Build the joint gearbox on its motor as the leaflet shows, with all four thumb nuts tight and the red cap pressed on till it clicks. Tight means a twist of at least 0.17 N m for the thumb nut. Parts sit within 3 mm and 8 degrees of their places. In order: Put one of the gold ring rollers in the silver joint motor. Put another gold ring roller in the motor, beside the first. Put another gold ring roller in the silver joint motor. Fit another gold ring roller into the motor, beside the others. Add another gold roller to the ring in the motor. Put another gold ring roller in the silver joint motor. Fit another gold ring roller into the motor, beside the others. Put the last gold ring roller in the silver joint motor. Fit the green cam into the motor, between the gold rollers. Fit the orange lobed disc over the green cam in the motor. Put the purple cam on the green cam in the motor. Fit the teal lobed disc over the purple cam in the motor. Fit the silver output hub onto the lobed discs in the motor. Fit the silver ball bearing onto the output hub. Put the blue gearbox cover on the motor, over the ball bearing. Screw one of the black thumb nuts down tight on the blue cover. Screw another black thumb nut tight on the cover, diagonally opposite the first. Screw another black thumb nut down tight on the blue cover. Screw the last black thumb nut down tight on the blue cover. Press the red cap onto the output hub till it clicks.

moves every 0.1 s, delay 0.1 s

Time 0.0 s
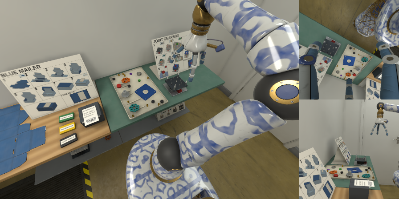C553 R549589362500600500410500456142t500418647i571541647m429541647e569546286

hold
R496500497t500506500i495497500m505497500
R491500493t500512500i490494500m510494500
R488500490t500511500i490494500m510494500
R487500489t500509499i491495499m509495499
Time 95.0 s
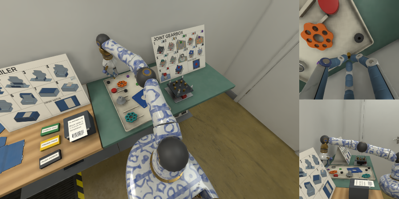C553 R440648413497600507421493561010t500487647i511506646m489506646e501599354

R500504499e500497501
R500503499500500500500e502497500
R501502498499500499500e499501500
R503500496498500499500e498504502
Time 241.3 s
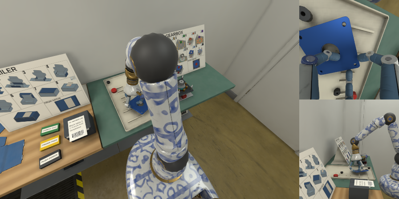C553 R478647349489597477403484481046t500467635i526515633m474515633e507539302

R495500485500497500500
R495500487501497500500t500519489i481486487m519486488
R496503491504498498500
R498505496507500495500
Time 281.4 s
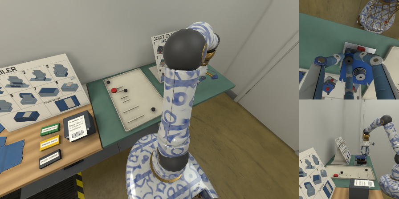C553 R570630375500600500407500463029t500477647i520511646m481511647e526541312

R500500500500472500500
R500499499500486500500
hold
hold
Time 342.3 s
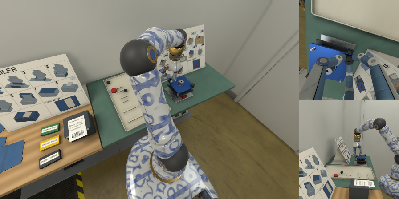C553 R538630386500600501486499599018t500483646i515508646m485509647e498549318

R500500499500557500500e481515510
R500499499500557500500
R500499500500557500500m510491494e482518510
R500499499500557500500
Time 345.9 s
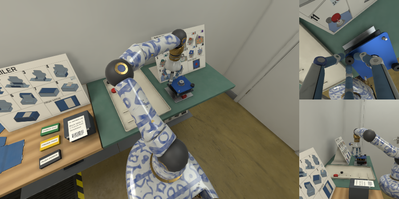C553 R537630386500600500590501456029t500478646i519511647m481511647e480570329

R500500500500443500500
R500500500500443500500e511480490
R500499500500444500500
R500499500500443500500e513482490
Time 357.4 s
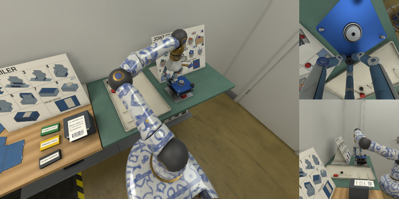C553 R538630386500600501433500426018t500484646i516506646m483507647e476587337

Rt500506497m511490493
R499500500500499500500t500503499i493500498m506495497
R499500500500496500500t500500501i500499500m500501500
R500500500500490500500t500499500i501501500m499501500e500500500
R500500500500484500500t500499499i501502500m498501500
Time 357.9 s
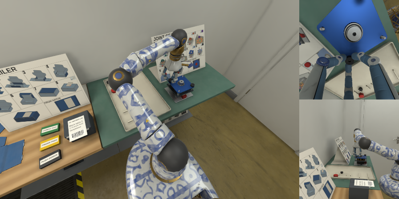C553 R538630386500600501435500424020t500483646i517506646m483508647e476586337

R500500500500475500500t500498499i501502500m498501500
R500500499500466500500t500497500i502502500m498501500e500491495
R500499499500462499500m498501500
R500499500500461500500i501502500m499501500
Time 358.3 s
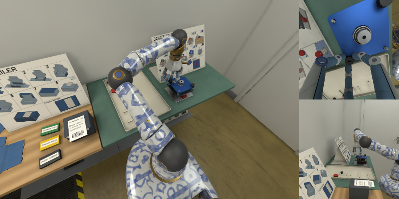C553 R538630386500600500467500406024t500481646i519508646m481509647e476584336

R500500500500463500500t500498500i500502500m500502500e502489495
R500500500500471500500i500502500
R500499500501481500500t500499501
R500499500501492500500i500501500
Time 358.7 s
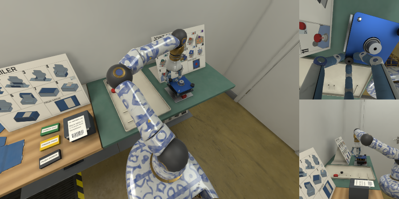C553 R538630386500600500523500403028t500478646i519510646m480511647e477578333

R500500500
hold
hold
Rt500499500
hold
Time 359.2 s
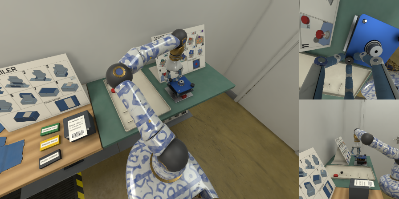C553 R538630386500600501526501404029t500477647i519511647m480511647e477578333

hold
Rt500506500i496498500m505498500
hold
Rt500506500i496498500m505497500
Rt500504500i496498500m501499500
Rt500502499i498499500m503498499
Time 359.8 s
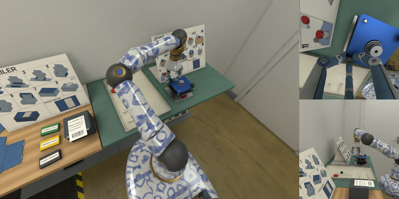C553 R538630386500600501526501404020t500483647i515509647m484509647e477578333

Rt500508496i491495496m511494495
Rt500513493i486492491m517490490
hold
R501500500500502500500
R501500499500505500500m515491492
R501500499500509500500i487492493
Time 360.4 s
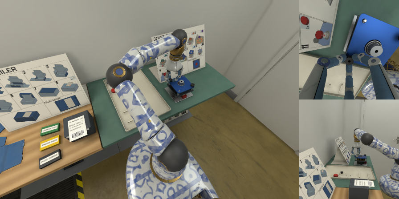C553 R538630386500600501524501403018t500484646i515508646m485509647e477578333

R501500500500512500500t500513493i485492492m517490490
R501500500500513499500t500515493i483491491m518489489e498508504
R501500500499514499500t500516492i480491489m520487487
R501500499499515500500m519486488
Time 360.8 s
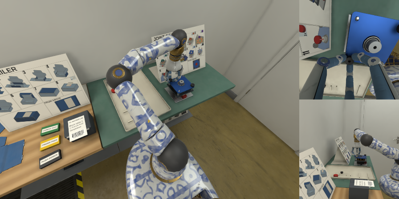C553 R538631386500600501507501400018t500484646i516507646m486510646e477580334

R502500499500514500500i479493488m517485488
R502500499500514500500i478494488m516484488
R502500499500515500500
R501500499500514500500i478496489m515482488
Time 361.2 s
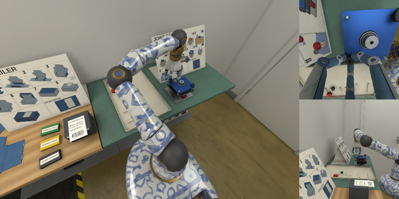C553 R538631386500600500483500401017t500484646i515504645m487512646e476582335

R500499500500513500500t500516492i479497490m516480488e499507503
R500499500500512500500
R500500500500511500500i479500490m515478487
R500500500500510500500i478501490m514476487
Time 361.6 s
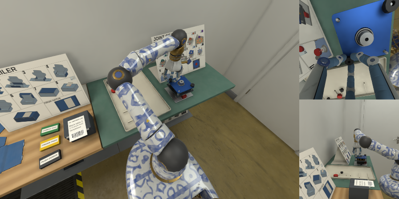C553 R538631386500600501466500406017t500484646i515503645m488514646e476584336

R500499500500509500500
R500499500500509500500i477502490m513474487
R500500500500508500500
R500500500500506500500i477504490m512473487
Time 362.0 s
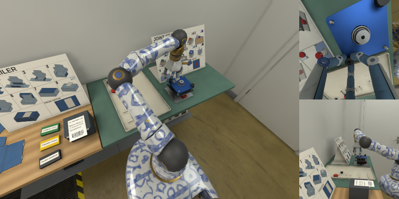C553 R538631386500600501456500410017t500484646i515503645m487513646e476585336

hold
Ri475505489m517479486
hold
Rm518482486
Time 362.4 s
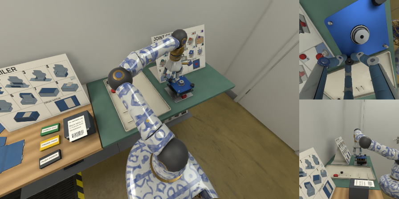C553 R538631386500600501453500412017t500485646i515504645m483507647e476585336

hold
R499499498t501513493m522491488
Rt501511494i477499489m518503494
R496499498500501500500t500510494i482495490m515507496
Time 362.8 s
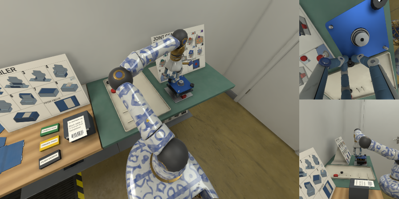C553 R539631386500600501453501412009t500490644i511508645m489491640e476585337

hold
R496500499t500509495
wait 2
Rt500506497i487496494m510503497
Rt500502499i496499498m503501499
Rt500499500i500501500m499500500
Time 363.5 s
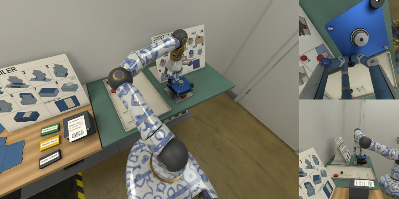C553 R539630386500600501452501412008t500491644i511508645m490492640e476585336

Ri501501499m499501500
Rt500499499i501502499m499502500
Rt500499499i500502499m499503500
Rt500493500i504504500m493508503
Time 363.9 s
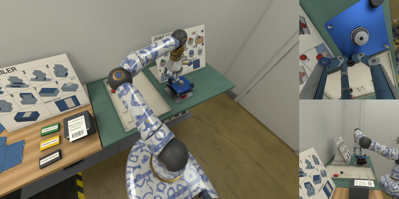C553 R538630386500600501452501412014t500488644i515508645m488491639e476585336

Rt500489502i509507501m487515506
Rt500489502i510507501m487523507
Rt500493502i505503501m488522506
Rt500496501i501500501m496513503
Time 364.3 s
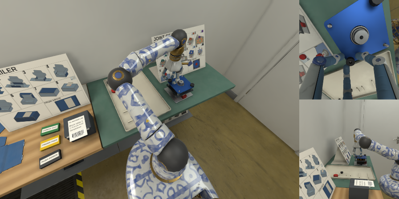C553 R538630386500600501452501412038t500476646i524515646m475512646e476585336

Rm501502501
R500498500m504497500
R500493500i499499500
R498486500500498500500
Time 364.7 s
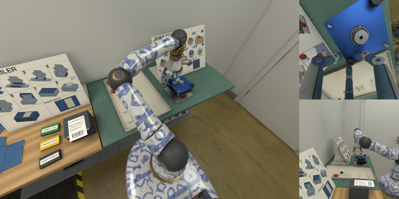C553 R538629386500600501452501412038t500474646i523514647m476514647e476584336

R493478500500490500500
R484475499500481500500e499475483
R468484498500471500500
R455496497500462500500
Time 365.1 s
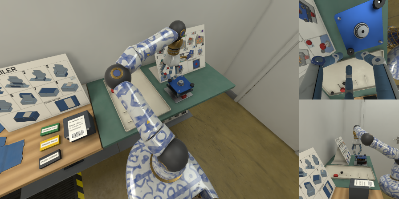C553 R530621386500600501478501403037t500474646i523514647m477513647e474576329

R450506497500457500500
R452511496500455500500e480495472
R453514497499453501500e483496474
R455515497499453500500e487495476
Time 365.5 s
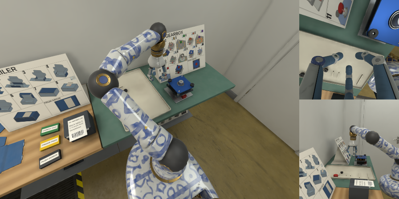C553 R509625384500600500545500411037t500474646i523514647m477513647e465574317

R457514497500453500500e489495477
R456514497500453501500e491495478
R456515497500454501500e493496481
R454516497500453501500e493497482
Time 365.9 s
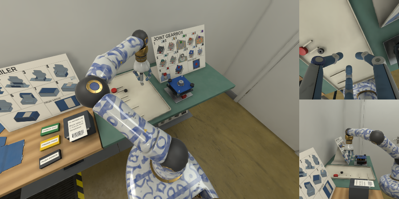C553 R490632383500600500592500462037t500474646i523514647m477513647e461572307

R452516497500454501500e494499484
R453517497500458501500e494501487
R460519497500465501500
R472520498500474501500
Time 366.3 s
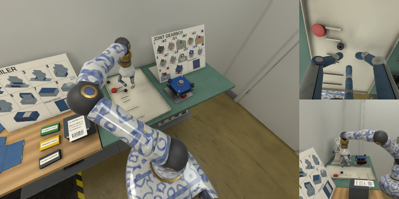C553 R472638382500600500598500518037t500474646i523514647m477513647e459572303

R484517499501483501500
R493512500501491500500
R498506500
hold
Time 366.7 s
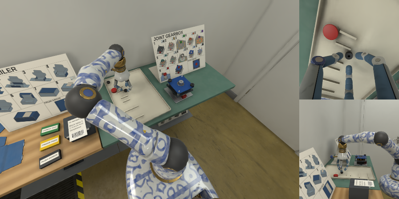C553 R465645382500600500592499540037t500474646i523514647m477513647e457573301

R501499500500500501500
hold
hold
R500500500
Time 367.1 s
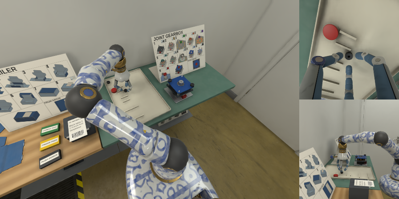C553 R465645382500600501592500540037t500474646i523514647m477513647e458573301

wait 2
R500502500i499499500m502499500
R500505501t500508498i490494496m511494496
R500508501t500502500i498499500m503499500
R500510500t500505498i493496497m507496497
R500508499t500513494i484490491m516491491
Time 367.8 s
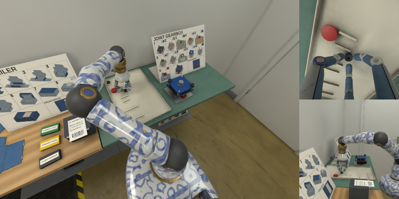C553 R465647382500600501592500540025t500478646i517510645m483510645e457574302

R500505500t500502499i498498499m503499499
Rt500496502i506503503m494504503
Rt500495503i507504504m492505504
R500502500t500496503i507504504m493504504
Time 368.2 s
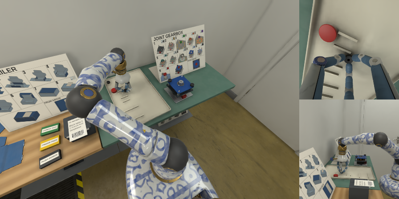C553 R465649382499600501592500540021t500480645i516509644m485509644e457575302

Rt500499501i502501501m498501501
Rt500503500i497499500m503498500
Rt500507499i494497499m507496499
Ri494497499
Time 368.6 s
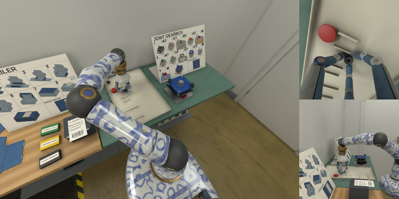C553 R465650382500600501592500540030t500477647i520512647m480512647e457575302

Rt500506500i495497500m506497500
Rt500501499i499499499m502499499
Rt500504498i495497497m506496497
Rt500507496i491494494m510494494
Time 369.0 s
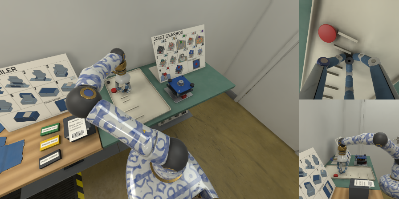C553 R465650382500600501592500540020t500482647i516510647m484509648e457575302

Rt500509496i488494494m511493493
Ri489494495m511494494
hold
R500499500m510494495
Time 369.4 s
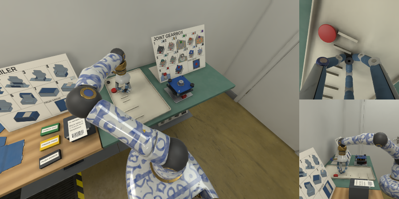C553 R465650382500600501592500540018t500483646i515509646m486508646e457575302

R501494500
R502487500500498500500e501497498
R507478498500488500500
R514472497500476500500
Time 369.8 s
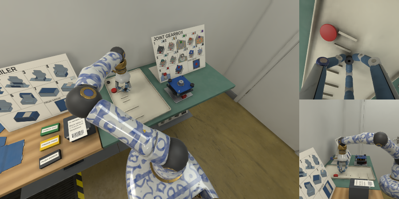C553 R466647382499600501591500541018t500483646i515508646m486508646e457574302

R527474495500465500500
R538482493500458499500e522472497
R540487492500456499500e523473497
R538489492499454499500e527472498
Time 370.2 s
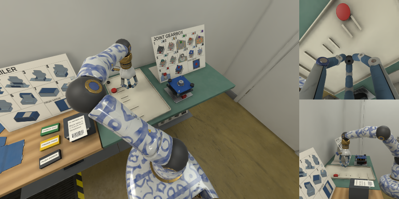C553 R476637380499600501561500579018t500483646i515508646m486508646e465563300

R537490492499453499500e530473498
R535490493500454500500e531475498
R534490493500454499500e532476498
R533491493500454499500e533478497
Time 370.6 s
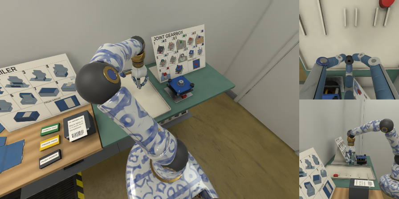C553 R493633376499600501496499600018t500483646i515508646m486508646e478551299

R532491493500454499500e534480497
R532491494500455499500e534483497
R532491494500454499500e535485497
R532491493499454499500e534487496
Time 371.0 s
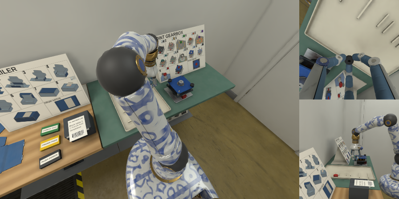C553 R509629373499600501426499568018t500483646i515508646m486508646e497540296

R532491493500454499500e532489495
R533491494500454500500e530491494
R534490493500455499500e527493495
R536490493500455499500
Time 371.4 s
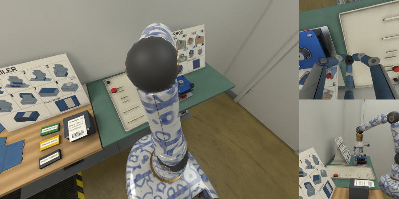C553 R523625370499600501400499504018t500483646i515508646m486508646e511536294

R538491492500455499500
R540493492500455499500
R538498492500459499500
R533504493499465499500
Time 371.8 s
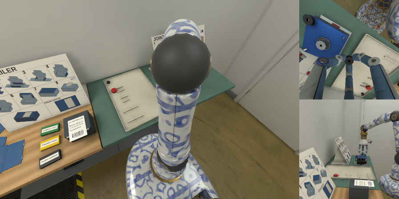C553 R538622367499600501415500447018t500483646i515508646m486508646e518534292

R522508496499476499500i489495495m509493495
R511509498500485500500
R504505499
hold
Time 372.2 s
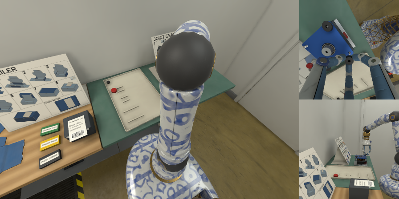C553 R548624365500600500442500419018t500483646i515509646m485508646e520535294

R500500500500500499500
hold
hold
hold
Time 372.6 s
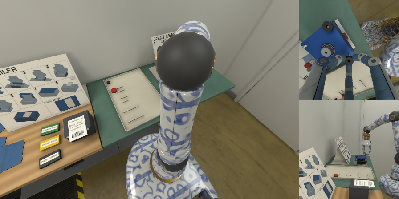C553 R549625365500600500443500418018t500483646i515509646m485508646e520535294

hold
Rt500509496i491494495m510495495
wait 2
R500501500500505500500
R500503500500509500500
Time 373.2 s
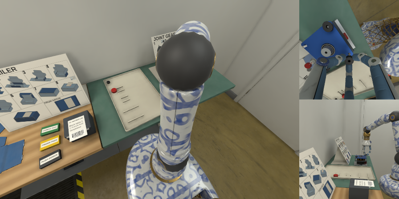C553 R549625365500600500442500418018t500483646i515508646m485508646e520535294

R500506500
R500507500
R500508500e495501504
R500508500e495502505
